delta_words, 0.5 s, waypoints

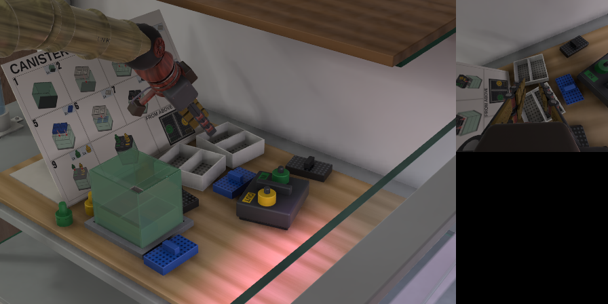R -54 705 1343, 36 80 48, 58 21 -79, 32. Base. Camera 1681, 0 50 87, 100 0 0

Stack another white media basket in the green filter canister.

R right 63 down 45 away 79 tipnear 13 ccw 8 tipright 5
